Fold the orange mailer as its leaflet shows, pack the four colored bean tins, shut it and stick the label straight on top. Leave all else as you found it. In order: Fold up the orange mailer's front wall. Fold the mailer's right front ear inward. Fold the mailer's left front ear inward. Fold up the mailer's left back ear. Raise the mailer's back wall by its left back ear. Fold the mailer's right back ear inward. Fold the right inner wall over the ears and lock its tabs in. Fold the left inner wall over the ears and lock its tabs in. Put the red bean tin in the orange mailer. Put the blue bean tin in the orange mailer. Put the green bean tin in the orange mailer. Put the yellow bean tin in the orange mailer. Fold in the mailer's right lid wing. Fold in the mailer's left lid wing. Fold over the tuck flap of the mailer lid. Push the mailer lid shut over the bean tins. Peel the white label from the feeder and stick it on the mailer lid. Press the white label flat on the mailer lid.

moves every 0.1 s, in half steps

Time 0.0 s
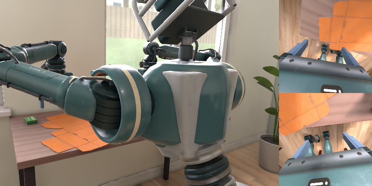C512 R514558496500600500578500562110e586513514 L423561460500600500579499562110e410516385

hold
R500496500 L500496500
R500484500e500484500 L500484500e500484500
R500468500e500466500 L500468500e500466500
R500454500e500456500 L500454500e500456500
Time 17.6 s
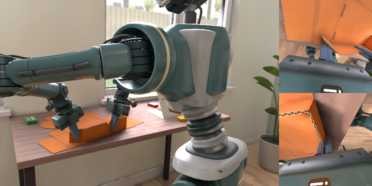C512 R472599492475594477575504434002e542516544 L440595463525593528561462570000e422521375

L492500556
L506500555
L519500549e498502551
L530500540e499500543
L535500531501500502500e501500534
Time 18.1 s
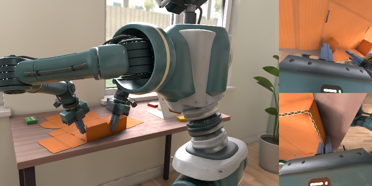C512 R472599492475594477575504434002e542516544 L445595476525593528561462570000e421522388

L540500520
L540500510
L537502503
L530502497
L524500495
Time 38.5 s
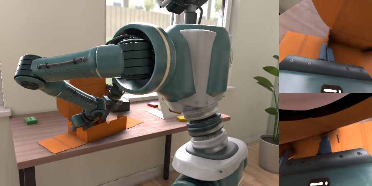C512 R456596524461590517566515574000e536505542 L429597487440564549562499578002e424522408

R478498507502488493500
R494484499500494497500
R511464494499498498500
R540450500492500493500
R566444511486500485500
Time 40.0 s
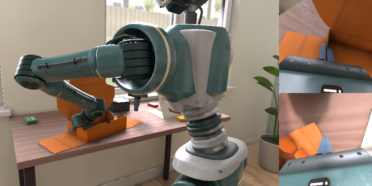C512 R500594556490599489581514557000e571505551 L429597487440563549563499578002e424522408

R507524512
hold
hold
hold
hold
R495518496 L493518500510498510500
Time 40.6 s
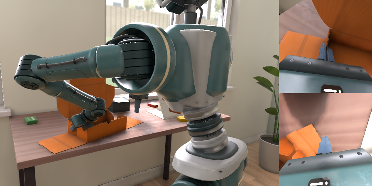C512 R501597558490599490581514557000e571507551 L429597487440563549563499578002e424522408

R491532494 L492518499512498509500
R491532494 L492518499514498505500
R491526492500498500500 L492518499515498504500
R490516490 L493518500513498508500
R487510490
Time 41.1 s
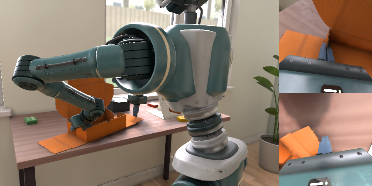C512 R499603555490599490580514558000e567510551 L429597487442564551562495578002e423523406

R486504488 L493518500
R487498490
R492492493
R494490495
R494486495494500505500
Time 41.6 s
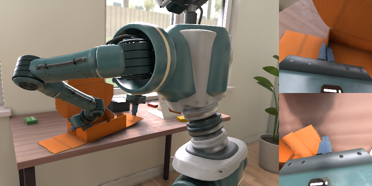C512 R497602554491599490581513558000e566509551 L429597487442564550562495578002e423523406

R494482492487500510500 L494518502508500511500
R489478488482500516500 L494518502507500512500
R481478482479498518500 L494518502505500514500
R473480473483490520500 L494518502504500515500
R467484465485482521510 L494518502505500514500
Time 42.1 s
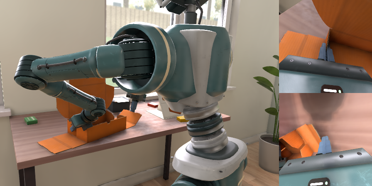C512 R493596550476594474574534558000e572511551 L429597487440564548562499578002e424523408

R467490462483490518500 L496516501508500514500
R473498467481502514519
R479510475481508511500e502516499
R482518479484508512517e499518498
R485514479491508514500
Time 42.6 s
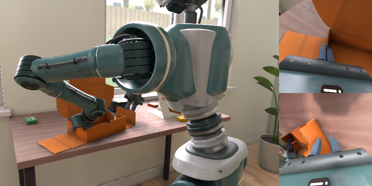C512 R488597543464585462570552550034e573516551 L429597487440563548562499579002e424523408

R490502487499508518520
R492492489505508521500
R488486487510508520519
R483482480512508516500
R475480473514508515508
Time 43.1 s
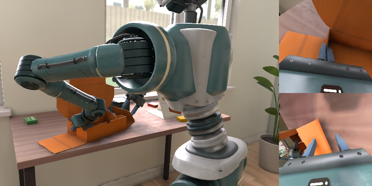C512 R485594539448580470564560549062e580515550 L429597487440563549562499578002e424523408

R466482468515506514500 L494518502
R464484465517504512500
R463486463520504510500
R465492463521502505496
R465496466524500502500
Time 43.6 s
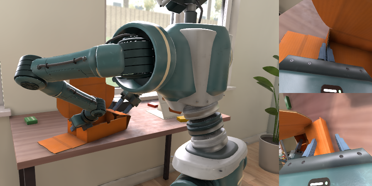C512 R475589528438578488559556558062e574509551 L429597487440563549563499578002e424522408

R466498471524502499500
R477498482514502499500
R489500496506500501500
hold
hold
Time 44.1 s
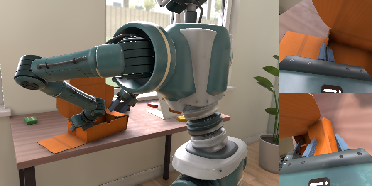C512 R472588525438578496559551563062e569512551 L429597487440563549563499578002e424522408

R488502491509500496490
R480500483520500493487
R482504486529500489500
R490512493535498487500e442494493
R492520496536496485500e437496489
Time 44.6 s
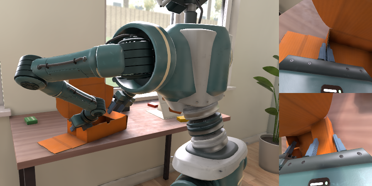C512 R469589523444582515563529572049e560512550 L429597487440564548562499578002e424523408

R497528500534496482496
R500530503530500483500
R504536505525502484495
R505540506518504487500
R505544506513504490494
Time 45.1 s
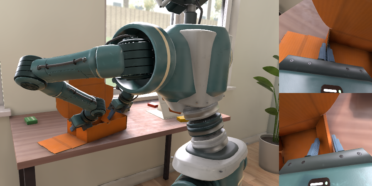C512 R469596523455582535565503576037e546514546 L429597487440564548562499578002e424523408

R506542508
R506536508503502498491
R504522509
R506510508500500497489
R507506510
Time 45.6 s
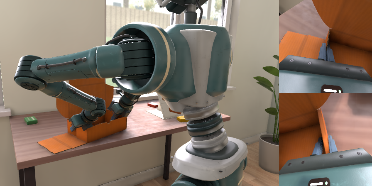C512 R471600524457582538566500575018e544517545 L429597487440563549562499578002e424523408

R504504509500500500490
R502502509503500500491
hold
hold
R498502504502500499495
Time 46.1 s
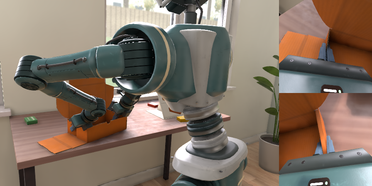C512 R471600525457582538566500575009e545517546 L429597487440563549562499578002e424523408

R498504504502500499495
R498508504 L496516501507500512526
R498516504 L497506502e504510509
R500526503502500499510 L498494501e503504508
R501532504503502500503 L504486499e500502500
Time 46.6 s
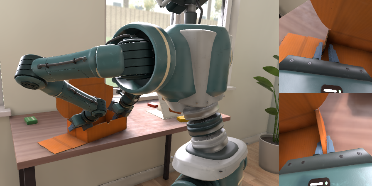C512 R471601525457582537565500576014e545517546 L429595487438561550563500578025e424522408

R501536504506502498500 L505484496504498505500e498496497
R502534506509502496500 L504478492494500492500e493474490
R502538506514502492503 L506474491483502480500
R505540506517504490500 L506468488477504472500
R505542506517504490504 L508468484473504467472
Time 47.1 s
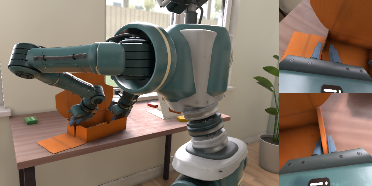C512 R471601525462583541564492576019e542517544 L431588483449575542564501577026e422514405

R506542508515504494500 L502470476475504466500
R502542506e482526489 L492476469477502465500e493452460
L473486453480496463500e494460445
R502540506 L456498441484490462500
R502532506507506502500 L446508433486488461500
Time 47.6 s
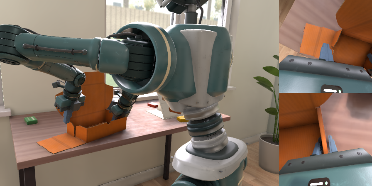C512 R472602525463583542564490576019e540516544 L425583470477594526561493579000e420504391

R502524506504506505500 L442514431486488461500
R501520504500504510500 L437520432485488464500
R499520506497504512481 L438528436486488468500
R501524504497504512500 L443536443487490472500
R502526506500502510500 L449544448489492476500e498522494
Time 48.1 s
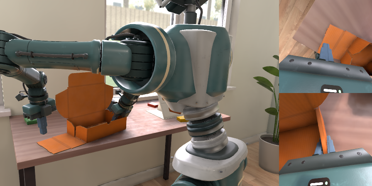C512 R471601525459583537566499575009e544517545 L408590453505599513549486586000e420508377

R503526508502502506500 L465542463494496485500e500516497
L481536481496498495500
L492522493
hold
hold
L500502503
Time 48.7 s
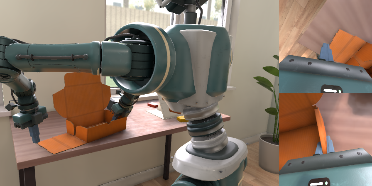C512 R471601525458583536566500575009e544517545 L405596449509599511547486587000e420511377

hold
hold
L498504504
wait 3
R503530508507500502510
R502532509508500501503
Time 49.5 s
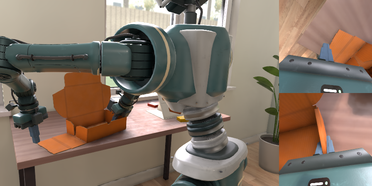C512 R471601525458583536566500575012e544517545 L404596449509599511547486587000e420511377

R502534509512502499500
R503534510514502495504
R503536510515500494500
R503538510517502492503
R502538509515502496500
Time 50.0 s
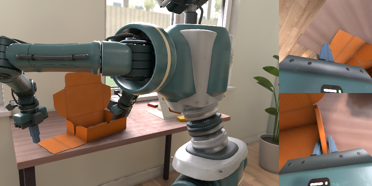C512 R472602525464583542565490575019e540517544 L405596449509599511547486587000e420511377

R500540507512502499500
hold
R500538507
R500530507505504504500
R500522507503504508500
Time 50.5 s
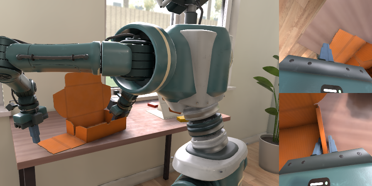C512 R471602525464583542564489576019e540517544 L405596449509599511547486587000e420511377

R498518507500504510500
R498518507497504512481
R498520507495504514500
R499524506498502511500
R500524507500502507500
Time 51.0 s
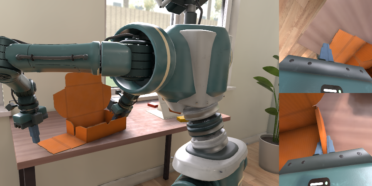C512 R471601525458583537566500575009e544517545 L404596449509599511547486587000e420511377

hold
hold
hold
hold
R502524509502500506500 L496516508
R502524509500500507500 L494530512
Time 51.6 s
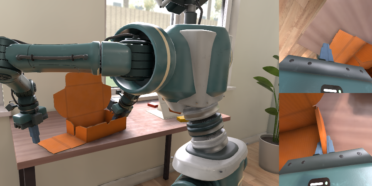C512 R471601525458583536566501575009e545517545 L404596449509599511547486587000e420511378

R502526509499500508500 L498532511500502500500
R502526509499500508500 L504528509
L507518512
L509510516
L511504514
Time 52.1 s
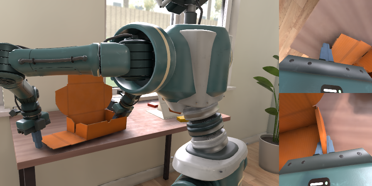C512 R471601525455583533566506575009e547518546 L405603452509599511548486587000e420514382

L508500511
L504494509
L504490509
L503486508505500494500
L506482508512500489500
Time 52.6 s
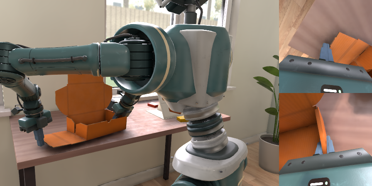C512 R471601525455583533566506575009e547518546 L407601453509599511547486587000e420514382

R500526507507500502500 L510480513518500484500
R500526507509502498500 L517478522521502482500
R500526507509502498500 L523482531521510485500e501504492
R500524507508500501500 L527486537522516489510
L530492537519510486500
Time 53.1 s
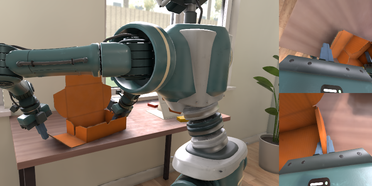C512 R471601525458583536566500575009e545517545 L410595458523594526548466581000e421515377

L529498533517498482521
R502524506505500504500 L523510525514492482500
L522520519512492483519
L515516514515492494500
L512502509518492504520
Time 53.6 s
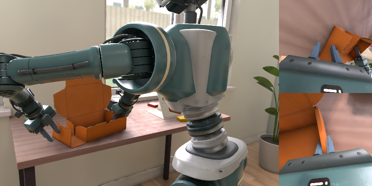C512 R471601525458583537566500575009e545517545 L417596464533584543540447575035e421520375

L512492509519492508500
L514486515517492510520
L518484521515492514500
L521482529514494515509e498480494
L526484535512494516500e496482505
